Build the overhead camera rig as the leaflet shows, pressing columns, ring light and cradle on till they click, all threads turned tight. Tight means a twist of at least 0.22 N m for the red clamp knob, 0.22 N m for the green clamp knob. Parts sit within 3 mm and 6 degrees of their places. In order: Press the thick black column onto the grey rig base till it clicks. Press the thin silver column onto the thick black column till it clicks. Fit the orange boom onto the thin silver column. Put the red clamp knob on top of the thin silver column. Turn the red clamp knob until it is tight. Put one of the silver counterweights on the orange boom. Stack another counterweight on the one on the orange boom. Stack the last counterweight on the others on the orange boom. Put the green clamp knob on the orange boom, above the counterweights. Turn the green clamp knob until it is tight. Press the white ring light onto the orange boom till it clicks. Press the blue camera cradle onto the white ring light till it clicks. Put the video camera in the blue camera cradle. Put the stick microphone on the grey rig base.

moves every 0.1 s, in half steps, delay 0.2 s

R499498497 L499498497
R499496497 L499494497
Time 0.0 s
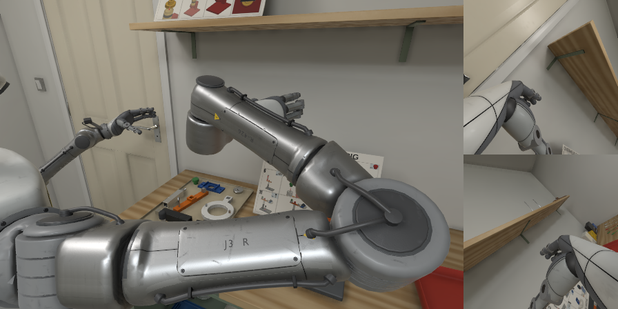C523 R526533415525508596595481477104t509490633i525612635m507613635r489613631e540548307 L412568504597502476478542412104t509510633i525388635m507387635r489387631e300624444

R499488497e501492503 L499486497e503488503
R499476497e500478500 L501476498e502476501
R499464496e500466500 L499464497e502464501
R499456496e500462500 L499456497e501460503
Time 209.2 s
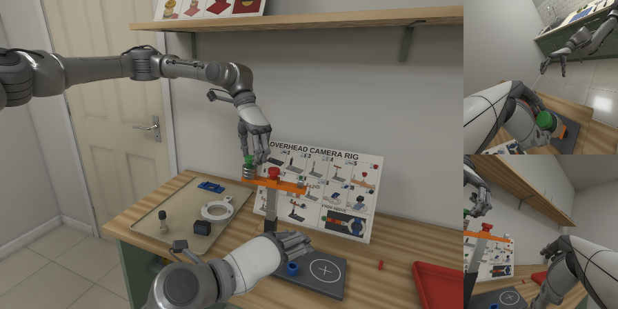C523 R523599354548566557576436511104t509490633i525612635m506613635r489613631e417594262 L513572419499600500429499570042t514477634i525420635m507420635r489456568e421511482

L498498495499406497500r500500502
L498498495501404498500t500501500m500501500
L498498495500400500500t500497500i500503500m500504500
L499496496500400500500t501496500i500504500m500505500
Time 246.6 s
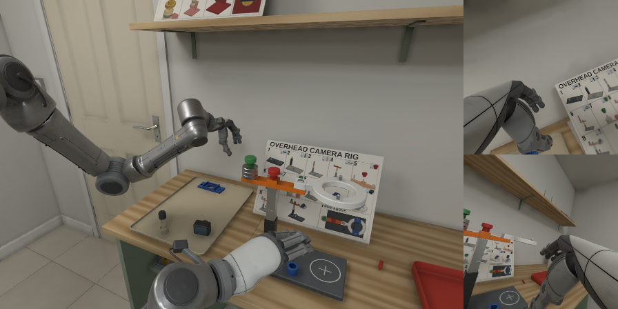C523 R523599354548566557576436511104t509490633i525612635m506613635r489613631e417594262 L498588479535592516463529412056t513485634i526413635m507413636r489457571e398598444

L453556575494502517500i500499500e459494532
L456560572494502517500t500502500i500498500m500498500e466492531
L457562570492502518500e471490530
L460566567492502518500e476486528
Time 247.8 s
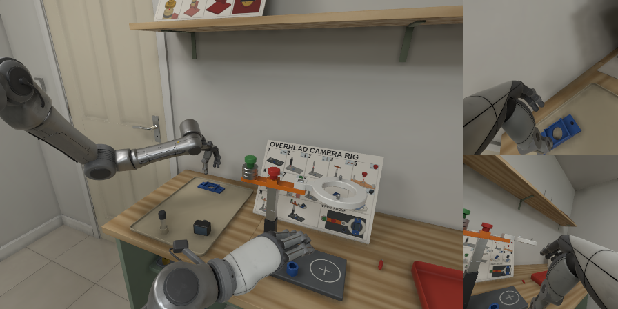C523 R523599354548566557576436511104t509490633i525612635m506613635r489613631e417594262 L475631517501600500453500412062t512488634i526410635m507410636r489457571e382593458

L497526501
L496514499
L496504499
hold
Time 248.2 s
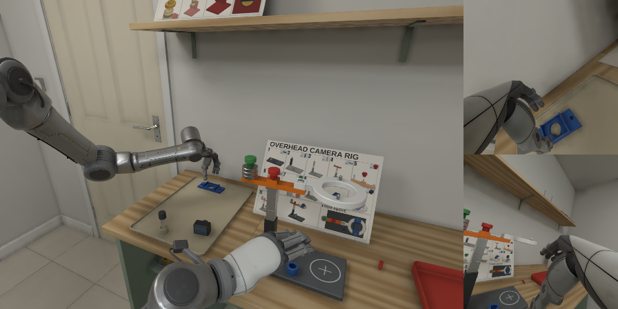C523 R523599354548566557576436511104t509490633i525612635m506613635r489613631e417594262 L474636518500600500453500412062t512488634i526410635m507410636r489457571e382594457

L499498497
hold
hold
L499516497500502500500
L499536497
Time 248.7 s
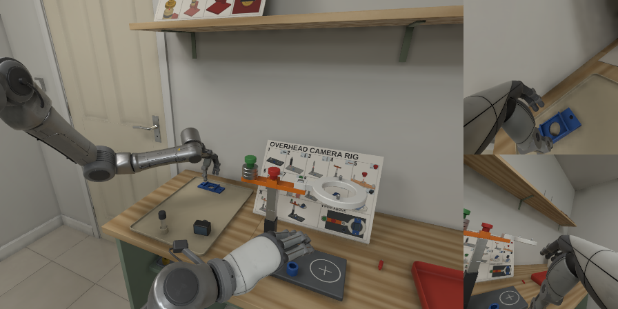C523 R523599354548566557576436511104t509490633i525612635m506613635r489613631e417594262 L475637518501600500453500412062t512488634i526410635m507410636r489457571e382594457

L499548497
L499548496502500501500
L497540497
L497526497
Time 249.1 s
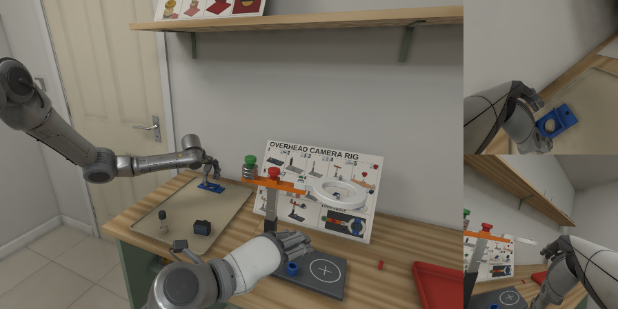C523 R523599354548566557576436511104t509490633i525612635m506613635r489613631e417594262 L475646518500600500452500412062t512488634i526410635m507410636r489457571e383596455

L499512497
hold
hold
Lt500497500i500502500m500502500
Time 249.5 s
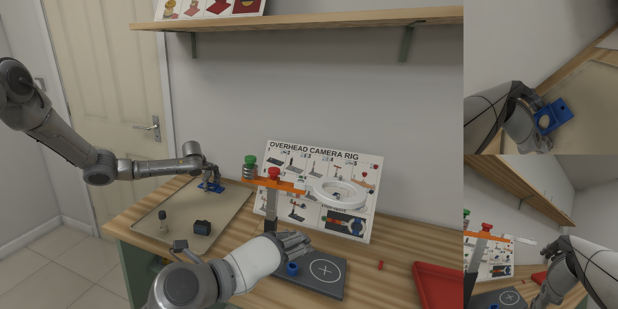C523 R523599354548566557576436511104t509490633i525612635m506613635r489613631e417594262 L475650518500600501453500412062t512488634i526410635m507411635r489457571e384596454

Lt501494500i500505500m500505500
hold
Lt501495500i500505500m500505500
Lt501496500i500505500m500505500
Li500505500m500505500
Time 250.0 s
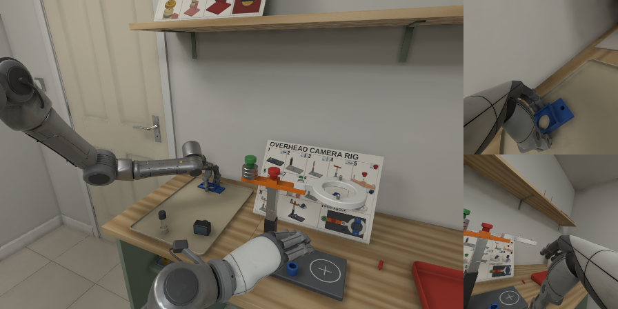C523 R523599354548566557576436511104t509490633i525612635m506613635r489613631e417594262 L475650518500600501453501412051t513482634i526416635m507415635r489457571e384596454

Lt500497500i500505500m500505500
Lt500502500i500501500m500505500
Lm500506500
Lt500495499i499503499m500502499
Lt501485498i499507499m500506498r500499497
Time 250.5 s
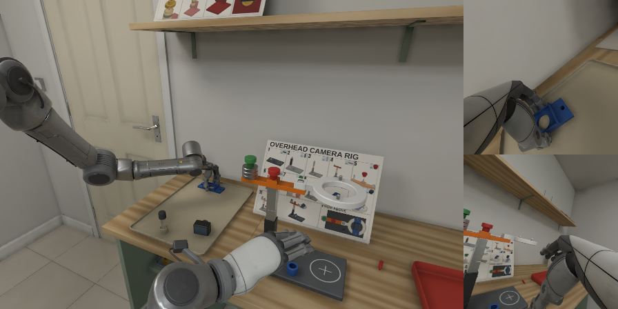C523 R523599354548566557576436511104t509490633i525612635m506613635r489613631e417594262 L475650518500600501453501412047t513483634i526419636m507420636r489457571e384596454

Lt502477496i499511498m500509497r500500497
Lt502477496i499511498m500511497r500500497
Lt501478496i499513498m499512497r500500497
Lt501478495r500500497
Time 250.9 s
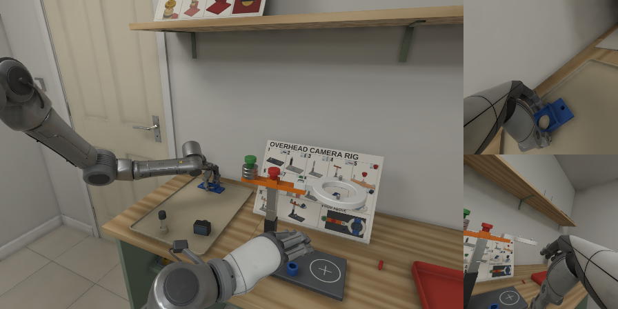C523 R523599354548566557576436511104t509490633i525612635m506613635r489613631e417594262 L475650518500600501453500412043t514479634i526420635m507420635r489457568e384596454

Lt501478495r500500497
Lt501477495r500499497
L496494499t501477495r500499497
L499476497t501477495r500499497e498494512
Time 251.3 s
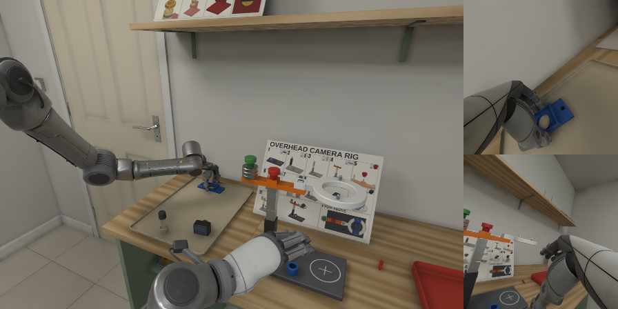C523 R523599354548566557576436511104t509490633i525612635m506613635r489613631e417594262 L475650518500600501453500412043t514479634i526421635m506420635r489456564e384596454

L502450494501504498500t501477495r500499497
L514428484502512494500t501477495
L528414469504520489500t501477495r500499499
L540412452507526486500t501477495r500499499
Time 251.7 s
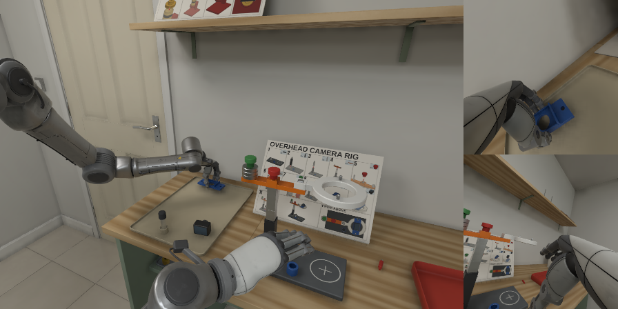C523 R523599354548566557576436511104t509490633i525612635m506613635r489613631e417594262 L476641516502600501449502414043t514479634i526421635m506420635r489455561e381595456

L547418444510526482500t501477495
L550424441511526481500t501477495
L551426437511528481500t501477495m500511497
L548430434513526481500t500477495
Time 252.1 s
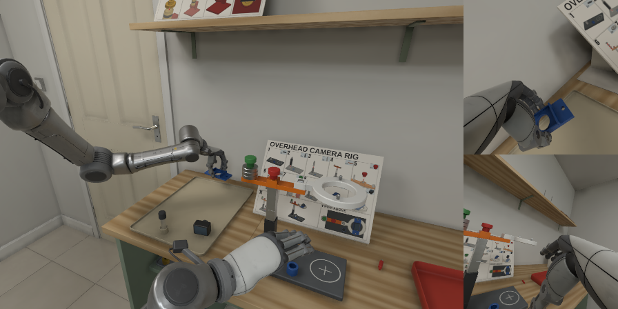C523 R523599354548566557576436511104t509490633i525612635m506613635r489613631e417594262 L487624506515599507435515426043t514479634i526421635m506420635r489454560e380595457

L549434430515526482500t500477495
L552436429514526484500t500477495
L553438427513526486500t500477495e525492502
L553440425513526487500t500477495e530490504
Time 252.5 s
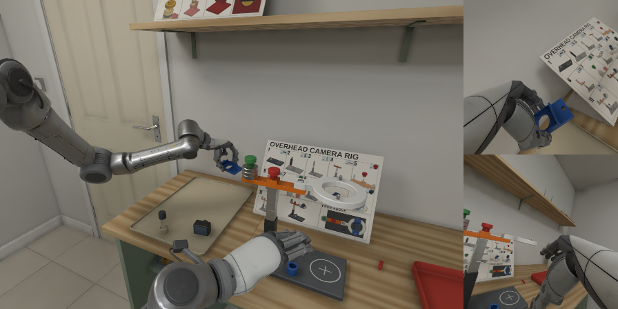C523 R523599354548566557576436511104t509490633i525612635m506613635r489613631e417594262 L500608490530594514424533444043t514479634i526421635m507420635r489454560e381596456

L551444425513524492500t500477495e537488502
L554444423512524496500t500477495
L555444422511524498500t500477495
L553446419511524499500t500477495
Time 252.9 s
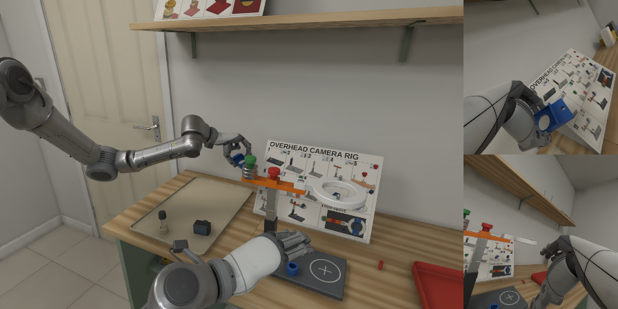C523 R523599354548566557576436511104t509490633i525612635m506613635r489613631e417594262 L513596474538591517417541463043t514479634i526421635m507420635r489454560e389593457

L553450421509524503500t500477495
L555450420508524507500t500477495
L556450418506524508500t500477495
L556452418504524512500t500477495
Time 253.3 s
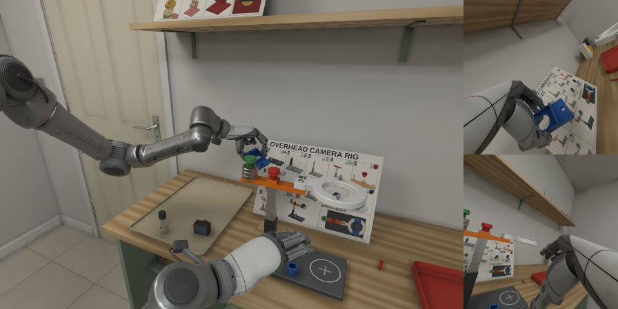C523 R523599354548566557576436511104t509490633i525612635m506613635r489613631e417594262 L524587459538591517411541479043t514479634i526421635m507420635r489454560e403588457

L556454418504524514500t500477495
L557454416503524516500t500477495
L555456413500524517500t500477495
L556458411500524519500t500477495
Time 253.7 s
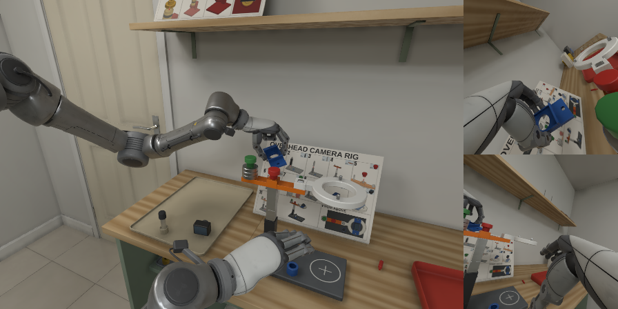C523 R523599354548566557576436511104t509490633i525612635m506613635r489613631e417594262 L536578441531594514405531496043t514479634i526421635m507420635r489454560e421578454

L556462411497524520500t500477495
L558462412497524522500t500477495
L558466412497524522500t499477495
L556470411495524520500t499477494
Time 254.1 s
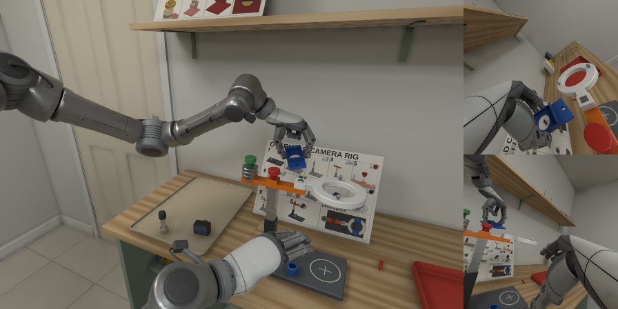C523 R523599354548566557576436511104t509490633i525612635m506613635r489613631e417594262 L551570420515598508402514515043t514479634i526421635m507420635r489454560e440564445

L553476415494524517500t499477494
L546484421495520515500t499477494
L541492432494518513500t499477495
L533502442495514509500t499477495
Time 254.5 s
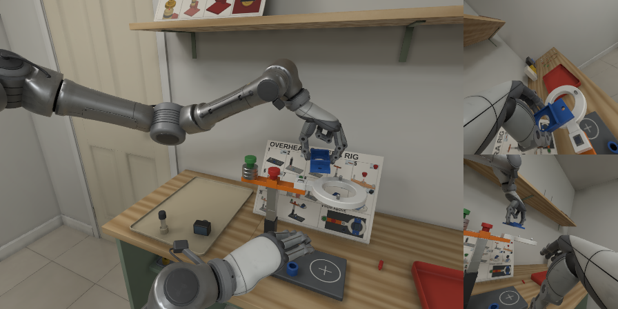C523 R523599354548566557576436511104t509490633i525612635m506613635r489613631e417594262 L561566405503600504404502529043t514479634i526421635m507420635r489454560e455548430

L526510454496512505500t499477495
L517522470499510504500t499477495
L508530482t499477495
L500528494498502499500t499477495
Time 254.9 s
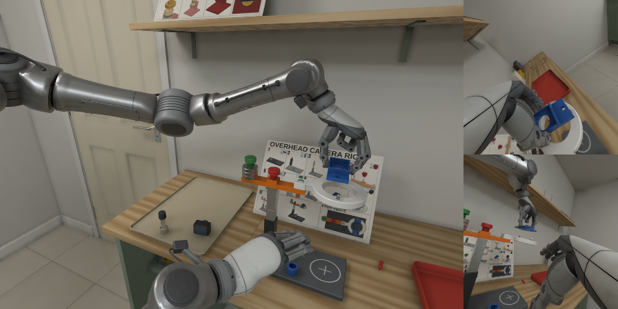C523 R523599354548566557576436511104t509490633i525612635m506613635r489613631e417594262 L567569394497600501408497539043t514479634i526421635m507421635r489454560e462539418

L497522497t499477494
L494512500t499477494m500510497
L494504498t499477494
L496498499t499477495
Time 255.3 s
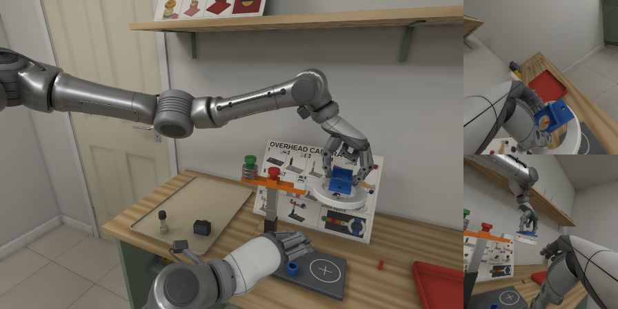C523 R523599354548566557576436511104t509490633i525612635m506613635r489613631e417594262 L568574393497600500408497540043t514479634i526421635m507420635r489454560e461541417

Lt499477495
Lt499477495
Lt499477495
Lt499477495
Lt499477495
L494498500t499477495
L492498499t499477495
Lt499477495
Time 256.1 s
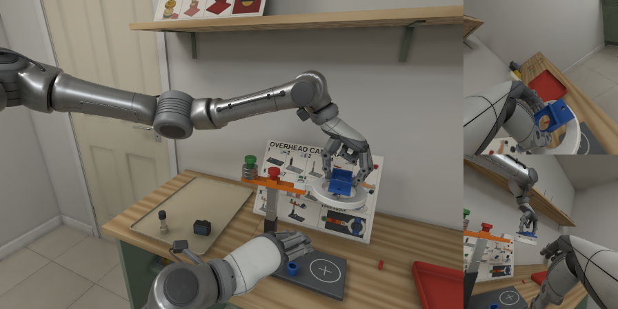C523 R523599354548566557576436511104t509490633i525612635m506613635r489613631e417594262 L568574393498600500408498540043t514479634i526421635m507421635r489454560e461541417

Lt499477495
L496496499t499477495
Lt499477495
L496500499t499477495
L496506499500498500500t499477495
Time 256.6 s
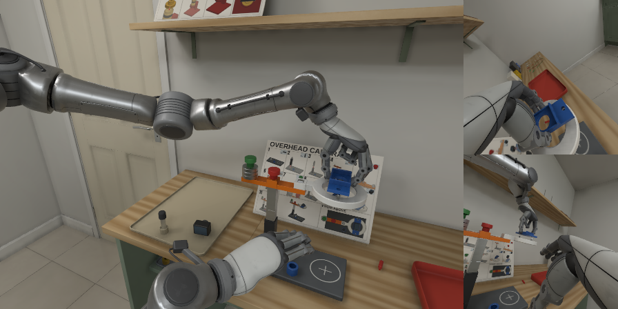C523 R523599354548566557576436511104t509490633i525612635m506613635r489613631e417594262 L567574393498600500408498540043t514479634i526421635m507421635r489454560e461542418

L496510499t499477495
L496512499t499477495
L496510499t499477495
Lt499477495
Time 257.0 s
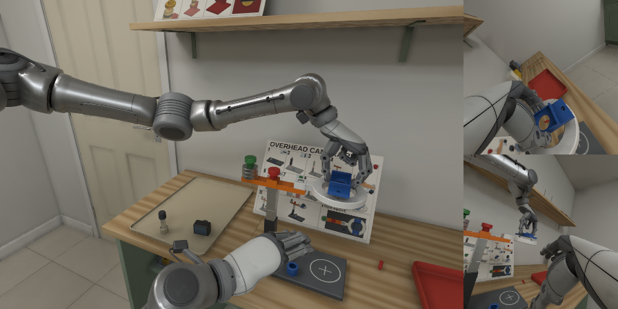C523 R523599354548566557576436511104t509490633i525612635m506613635r489613631e417594262 L568577393497600500408498539043t514479634i526421635m507421635r489454560e461542417

Lt499477495
Lt499477495
Lt499477495
Lt498477495m499510498
Lt498477495
L494500498498500499500t501462488i498519495m499517495r500500501
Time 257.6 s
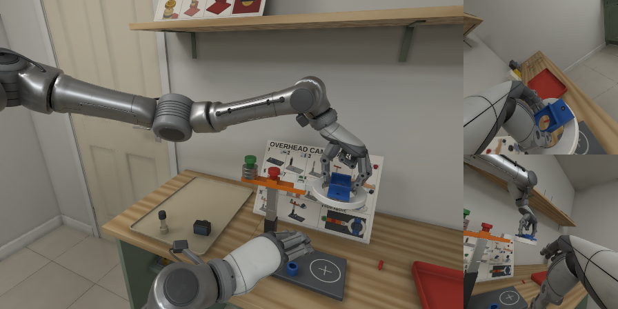C523 R523599354548566557576436511104t509490633i525612635m506613635r489613631e417594262 L568578393497600500408498539043t514480634i526421635m507421635r489454560e461543417

L493504495498504499500t505446475i497529490m499527489
L491510495498506499500t506444473i497530489m499528488
L493516495t506443471i496532488m498530487
L495520496t506443472r500500499
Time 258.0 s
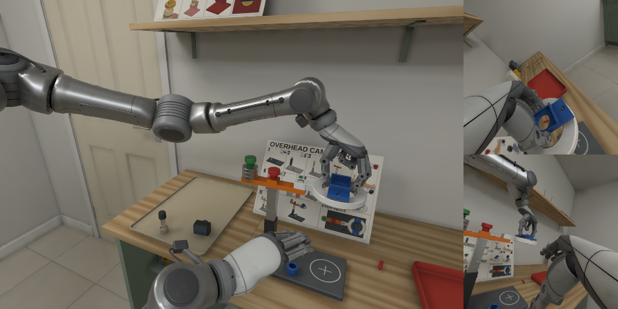C523 R523599354548566557576436511104t509490633i525612635m506613635r489613631e417594262 L567578393498600500409498541041t514478634i526421635m507421636r489454561e460544417

L494524498t506444472
L496528501t506444471i496533488
L496536501t506443471
L495538502t508443471i497532489m501530487
